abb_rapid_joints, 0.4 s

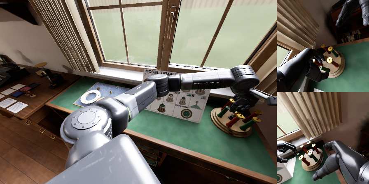R joints 70 50 -62 78 -78 41 -146, 628 -198 198, 1 80 -60, 100 -4 -4, 96, tips 15 -12 123, 21 106 124, 4 106 125, -13 107 122, -28 104 102. L joints 80 17 -67 74 57 -70 27, 626 10 179, 0 -4 -100, -90 44 -2, 38, tips 15 -20 125, 24 -73 125, 6 -73 125, -10 -40 66, -21 -39 59. Torso joints 268. Base. Head 54 41. Camera 74 66 584, 41 61 -68, 80 -59 -5
T_ROB_R: MoveAbsJ [69.7,50.1,-62.2,78.5,-77.8,41.2,-145.8], vmax, fine, tool0;
T_ROB_R: g_MoveTo 96.0;
T_ROB_R: Set_thumb [15.0,-12.0,123.1];
T_ROB_R: Set_index [21.1,105.7,124.2];
T_ROB_R: Set_middle [4.0,106.2,125.3];
T_ROB_R: Set_ring [-12.5,106.7,121.6];
T_ROB_R: Set_little [-28.1,104.4,102.2];
T_ROB_L: MoveAbsJ [80.4,16.6,-66.5,73.7,56.5,-69.5,27.3], vmax, fine, tool0;
T_ROB_L: g_MoveTo 38.4;
T_ROB_L: Set_thumb [14.8,-19.9,124.6];
T_ROB_L: Set_index [23.6,-73.4,125.2];
T_ROB_L: Set_middle [6.0,-73.4,125.3];
T_ROB_L: Set_ring [-9.8,-40.4,65.8];
T_ROB_L: Set_little [-21.0,-38.5,59.4];
Set_torso [268.3];
Set_base [0.0,0.0,0.0];
Set_head [53.7,40.9];

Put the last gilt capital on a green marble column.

T_ROB_R: MoveAbsJ [69.7,50.1,-62.3,78.7,-78.0,41.2,-145.6], vmax, fine, tool0;
T_ROB_L: MoveAbsJ [79.6,21.4,-65.6,80.1,57.3,-71.3,28.2], vmax, fine, tool0;
T_ROB_L: g_MoveTo 48.2;
T_ROB_L: Set_thumb [14.8,-14.9,124.6];
T_ROB_L: Set_index [23.6,-78.4,125.2];
T_ROB_L: Set_middle [6.0,-78.4,125.3];
T_ROB_L: Set_ring [-9.8,-40.4,66.0];
T_ROB_L: Set_little [-20.7,-38.6,59.7];
Set_base [0.1,-0.1,0.0];
